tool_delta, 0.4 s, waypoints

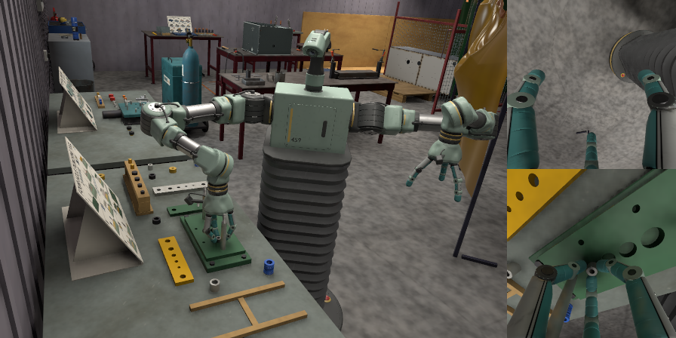R -62 706 1041, 4 100 -8, 62 4 78, 18, tips 0 -17 146, 14 9 147, -15 9 146. L 611 525 1124, 0 100 0, -100 0 10, 142, tips 0 82 147, 71 -41 147, -71 -41 147. Base. Camera 753, 3 41 91, 100 -7 0

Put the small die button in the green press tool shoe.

R495499458500500501505t500499500i502501500m499501500 L500500500 B500500500
